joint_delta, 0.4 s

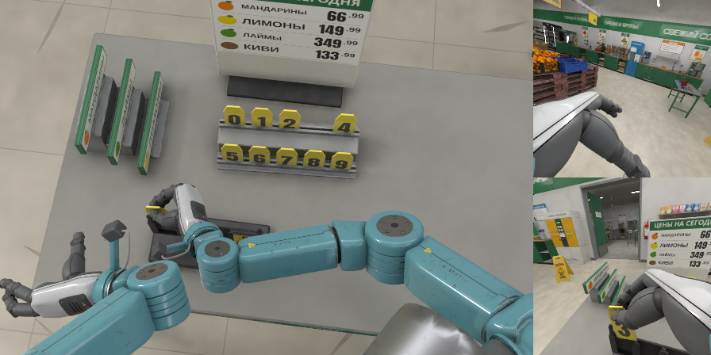R joints 61 -11 -81 71 0 -75 133, 541 180 213, 41 58 -70, 84 -54 4, 0, tips 15 38 124, 20 52 126, 5 53 125. L joints -24 141 37 136 -105 100 20, 434 348 457, 77 21 -61, 27 -96 0, 96, tips 15 12 123, 21 -106 124, 4 -106 125. Torso joints 391. Base. Camera 92 145 1440, 33 -13 -94, -37 -93 0

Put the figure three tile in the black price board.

R506507488498501518526500t501510497i500492497m500498499 L499500500500500500501500 B500500500
